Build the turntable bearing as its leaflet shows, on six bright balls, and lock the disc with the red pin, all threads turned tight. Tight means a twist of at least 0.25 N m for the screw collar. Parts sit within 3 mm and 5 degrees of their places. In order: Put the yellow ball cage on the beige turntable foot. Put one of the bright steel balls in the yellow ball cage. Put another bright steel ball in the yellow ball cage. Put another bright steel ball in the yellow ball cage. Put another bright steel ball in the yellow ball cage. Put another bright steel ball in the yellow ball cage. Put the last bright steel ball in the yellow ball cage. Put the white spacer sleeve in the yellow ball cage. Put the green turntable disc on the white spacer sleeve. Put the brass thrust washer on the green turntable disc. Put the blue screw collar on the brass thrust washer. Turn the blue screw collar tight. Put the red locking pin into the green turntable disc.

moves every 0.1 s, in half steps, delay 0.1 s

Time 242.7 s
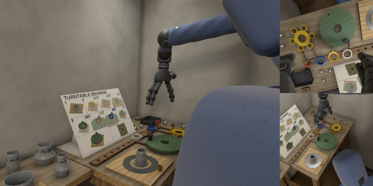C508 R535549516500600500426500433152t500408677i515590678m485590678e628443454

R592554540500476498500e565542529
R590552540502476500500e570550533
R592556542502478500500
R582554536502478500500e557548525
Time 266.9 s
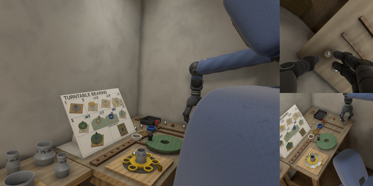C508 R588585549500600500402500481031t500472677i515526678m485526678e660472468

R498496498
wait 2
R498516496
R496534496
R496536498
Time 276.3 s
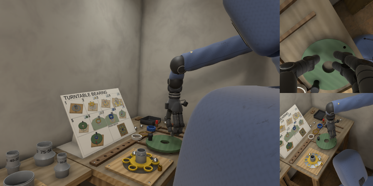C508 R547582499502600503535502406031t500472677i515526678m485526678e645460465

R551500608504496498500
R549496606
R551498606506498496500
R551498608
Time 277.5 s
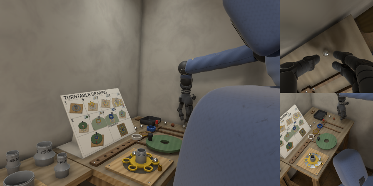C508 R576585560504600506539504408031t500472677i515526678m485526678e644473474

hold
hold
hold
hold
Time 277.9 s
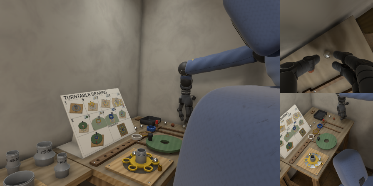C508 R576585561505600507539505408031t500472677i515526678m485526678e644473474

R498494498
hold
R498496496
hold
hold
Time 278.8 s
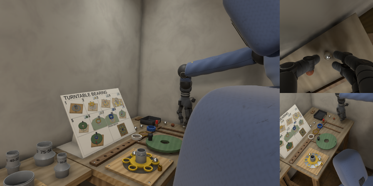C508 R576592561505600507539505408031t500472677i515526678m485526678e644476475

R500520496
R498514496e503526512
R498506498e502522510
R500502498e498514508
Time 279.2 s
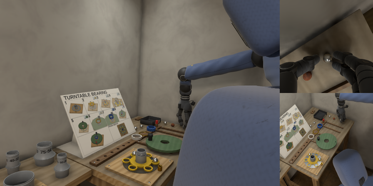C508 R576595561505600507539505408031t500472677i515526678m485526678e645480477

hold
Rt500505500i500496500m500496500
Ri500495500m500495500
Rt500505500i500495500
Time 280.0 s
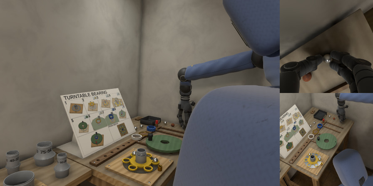C508 R576595561505600507539505408016t500480677i515519678m485519678e645480477

Rt500504498i500498499m500498499
Rt500508497i500495498m500496498
Rt500512495i500494497m500494497
Rt500510496i500493497
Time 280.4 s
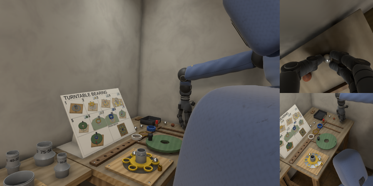C508 R576595561505600507539505408014t500482677i515518678m485518678e645480477

Rt500510496i500492497m500493497
hold
Rm500493498
hold
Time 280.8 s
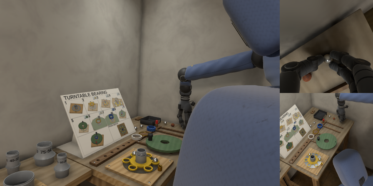C508 R576595561505600507539505408013t500482676i515518678m485517678e645480477

hold
hold
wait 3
R500492498
R500484498
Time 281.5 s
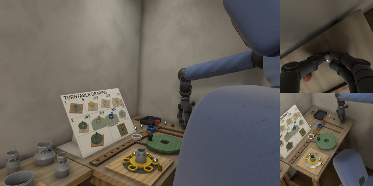C508 R576595561505600507539505408013t500482676i515518678m485518678e645480477

R498456496
R493430488500498500500
R476428459500490500500
R456446426498482500500
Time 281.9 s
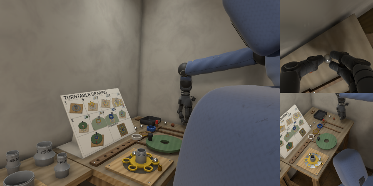C508 R572582555504600508544505410013t500482676i515518678m485518678e646474473

R441470401498476500500e499472484
R435490391496474498500e497478486
R431496385496472500500e494484492
R431498385496472500500e492488494
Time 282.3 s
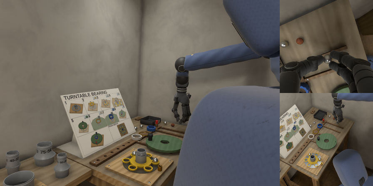C508 R560580535503600507559504419013t500482676i515518678m485518678e647467469

R430498383494472500500e486488497
R433498385494472500500e482488497
R431498385494472502500e478490499
R431498385496472502500e472490499
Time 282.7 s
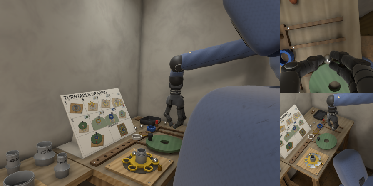C508 R544580507502600505576502435013t500482676i515518678m485518678e643463468

R430498383496472500500e464490500
R431498385494472500500e458490502
R431498385494472500500e454490502
R431496385494472500500e450490500
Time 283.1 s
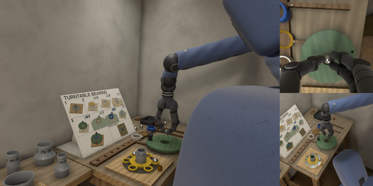C508 R529580482501600504588500453013t500482676i515518678m485518678e633459467

R431498385496472502500e446492501
R430498383496472502500e440492499
R433498387494474500500e436492497
R435500393494474500500e434496497
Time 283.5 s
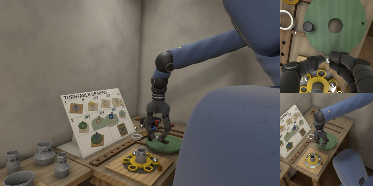C508 R516580460501600502595500470013t500482676i515518678m485518678e619456465

R450508422496480502500e448504502
R470518449496488502500
R487514477
hold
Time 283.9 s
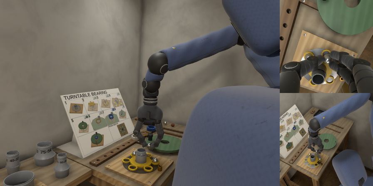C508 R509583448500600500598500480013t500482676i515518678m485518678e610456466

R498498498500500500500
hold
hold
hold
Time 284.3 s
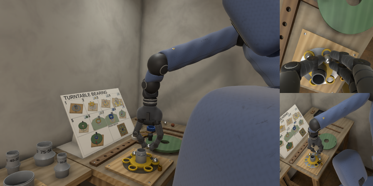C508 R509583448500600500598500480013t500482676i515518678m485518678e610456466

hold
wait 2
R500500498
hold
hold
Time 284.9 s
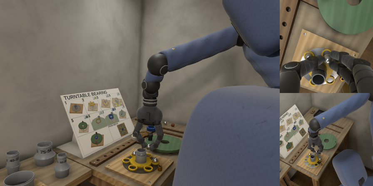C508 R509584448500600500598500480013t500482676i515518678m485518678e610457466

hold
R496516494
R494532494
R496532496
R498522498t500506498i500494498m500494498
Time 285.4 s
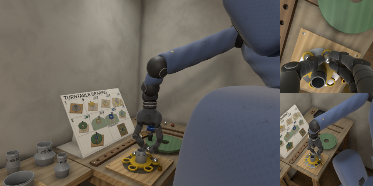C508 R509588448500600500598500480013t500482676i515518678m485518678e608460468

R500510496t500502499i500498499m500498499
Rt500499500i500501500m500501500
Rt500498500i500502500m500502500
Rt500497500i500504500m500504500
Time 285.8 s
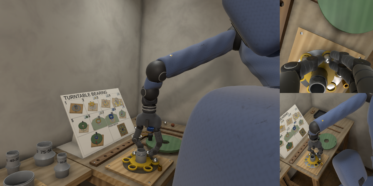C508 R509591448500600500598500480016t500480677i515519678m485518678e607461469

Ri500503500
hold
hold
Ri500501500
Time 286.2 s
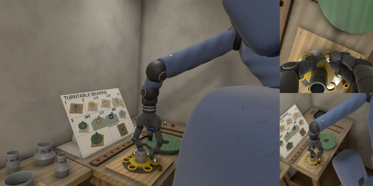C508 R509591448500600500598500480022t500478677i515522678m485522678e607461469

hold
hold
R496470510t500495500i500506500m500504500
R491446530500498500500i500505500e517474483
R481454569500494500500i500503500e507482488
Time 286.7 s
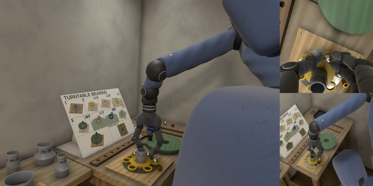C508 R508587450500600500598500480026t500476677i515525678m485523678e609458467

R473480603500490500500e492502500
R468494622500490500500e480512507
R468498626500490500500e472514509
R472500623502490500500e468516508
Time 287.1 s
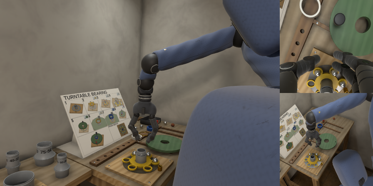C508 R502582473500600499599500487031t500473677i515526678m485526678e606459467

R478498625504490500500e466516508
R486498623504490500500e466518508
R490498627502490502500e464518508
R496500626502490502500
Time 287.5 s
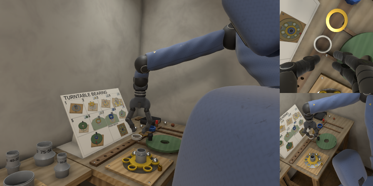C508 R498582505500600498600500495031t500473677i515526678m485526678e598462468

R502498628504490500500
R508500626504490500500e463544522
R512500624504490500500e465552526
R516502625504490500500e453548518
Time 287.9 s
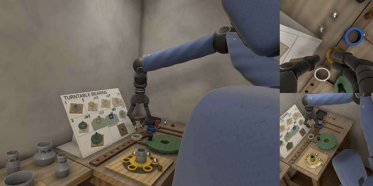C508 R499582530500600499600500502031t500473677i515526678m485526678e590469472

R513500613504490500500e449556518
R510510584502492500500e459558520
R506520550502496500500e471544515
R503514520
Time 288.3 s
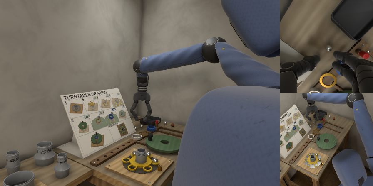C508 R502585553500600499600500509031t500473677i515526678m485526678e582478475

hold
R498496496
hold
hold
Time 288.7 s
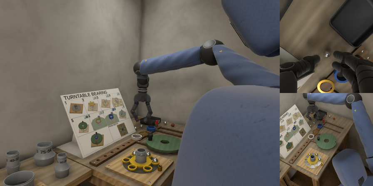C508 R502585553500600500600500509031t500473677i515526678m485526678e582479475

hold
R500518498
R500534496
R500536496
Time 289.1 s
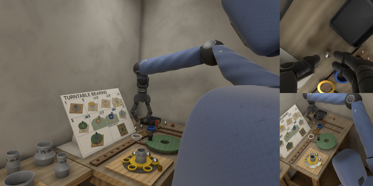C508 R503588553500600500600500509031t500473677i515526678m485526678e582481476

R500526498
R500522496
R500516496
R500508498
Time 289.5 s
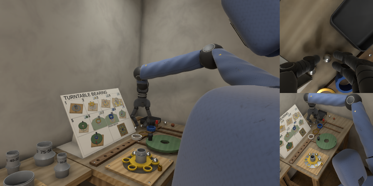C508 R502595553500600500600500509031t500473677i515526678m485526678e583484478

hold
hold
Rt500504500i500496500m500496500
Rt500505500i500495500m500495500
Rt500505500i500495500
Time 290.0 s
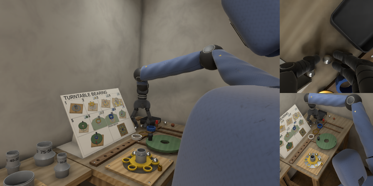C508 R503596553500600500600500509025t500476677i515524678m485523678e583484478

Rt500505500i500495500m500495500
Rt500505500i500495500m500495500
Rt500505500i500495500m500495500
Rt500499500i500495500m500500499
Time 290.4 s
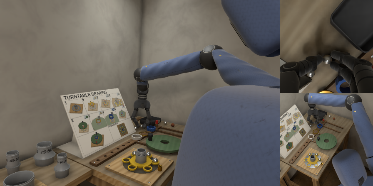C508 R503596553500600500600500509017t500480677i515519678m485519678e583484478

Rt500499500i500495500
Rt500505498i500498499m500496499
R498498496t500510497i500497498m500493499
Rt500509497i500499498m500495499
